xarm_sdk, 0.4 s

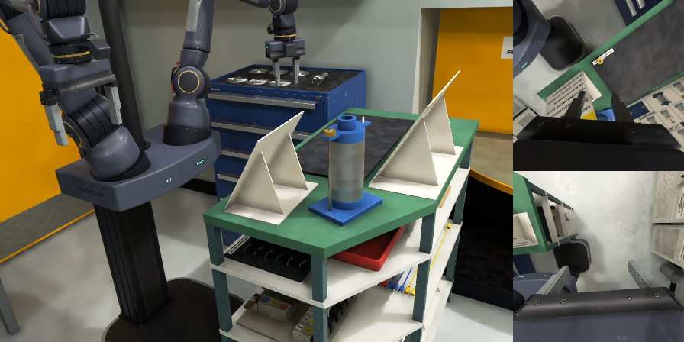R 343 -401 1217, 0 0 -100, 0 -100 0, 110. L 370 283 1147, 0 0 -100, 63 77 0, 48. Base. Camera 1024 -864 1453, -52 75 -42, 84 54 -7
right.set_servo_cartesian([343.4, -401.2, 1217.2, -180.0, 0.1, -0.1])
right.set_gripper_position(850)
left.set_servo_cartesian([370.5, 283.4, 1146.7, -179.9, 0.4, 140.8])
left.set_gripper_position(372)
base.move(0.0, 0.0, 0.0)

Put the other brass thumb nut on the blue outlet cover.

right.set_servo_cartesian([342.8, -401.2, 1217.3, -180.0, 0.1, -0.1])
left.set_servo_cartesian([335.0, 315.8, 1125.1, -179.8, 0.1, 165.4])
